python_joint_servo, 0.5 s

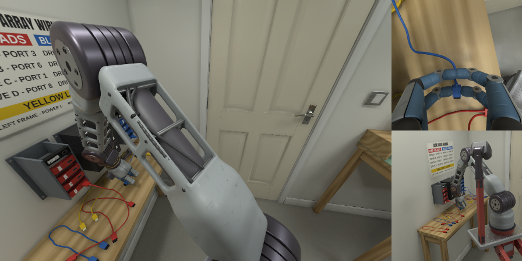R joints -15 41 106 -33 33 -165, 842 73 857, 14 -27 -95, -89 -47 0, 0, tips 18 -6 129, 18 4 129, -18 13 130, -18 -15 130. Torso joints 419. Base. Camera 277 132 1414, 65 -56 -51, -65 -76 0
arm.servo_j([-0.261, 0.721, 1.847, -0.574, 0.582, -2.881])
arm.gripper.move(0.000)
arm.move_thumb(0.018, -0.006, 0.129)
arm.move_index(0.018, 0.004, 0.129)
arm.move_middle(-0.018, 0.013, 0.130)
arm.move_ring(-0.018, -0.015, 0.130)
torso.move(0.419)
base.move(0.000, 0.000, 0.000)

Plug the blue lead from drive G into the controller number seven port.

arm.servo_j([-0.262, 0.714, 1.845, -0.566, 0.590, -2.889])
arm.move_thumb(0.018, 0.014, 0.113)
arm.move_index(0.018, -0.027, 0.101)
arm.move_middle(-0.018, -0.018, 0.104)
arm.move_ring(-0.018, 0.018, 0.103)
